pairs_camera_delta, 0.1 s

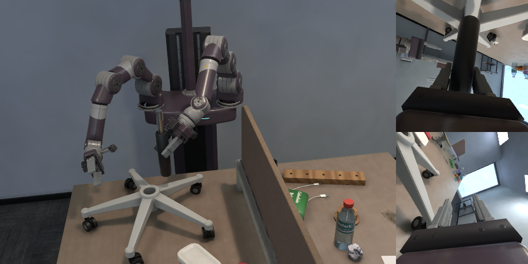R -383 168 1674, 23 47 -85, -25 -82 -52, 50. L -134 68 1655, -64 75 -14, 59 37 -72, 49. Base. Camera 1146, -5 -87 -49

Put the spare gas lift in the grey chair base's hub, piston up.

R: position x=+0 y=+0 z=+0 rotation rx=-0.1 ry=-0.1 rz=+0.0 | L: position x=-36 y=+14 z=-29 rotation rx=-0.3 ry=+3.1 rz=+2.2 grip=-10 | base forward=+0 left=+0 turn_left=+0.0
